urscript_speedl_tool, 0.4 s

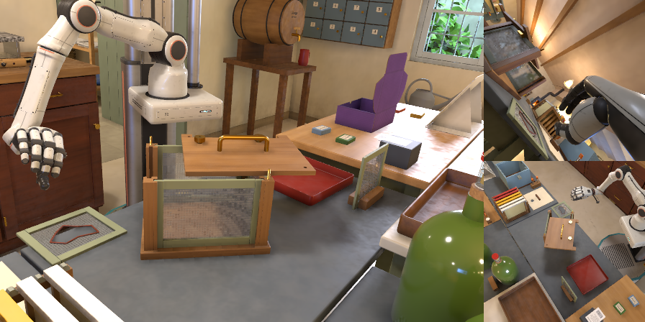R -454 458 917, 35 44 -82, 52 -83 -22, 30, tips 22 42 175, 30 92 177, 6 95 177, -18 96 173, -40 98 155. Base. Camera 1282, 3 38 92, 100 -8 0

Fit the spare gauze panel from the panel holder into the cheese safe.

speedl(in_tool([0.033, 0.219, -0.067, 0.24, 0.04, -0.09]), a=5)
rq_move(196)
set_thumb([0.002, 0.005, 0.001])
set_index([0.000, 0.001, -0.001])
set_middle([-0.002, -0.003, 0.001])
set_ring([0.000, 0.000, 0.000])
set_little([0.000, 0.000, 0.000])
set_base([0.000, 0.000, 0.000])
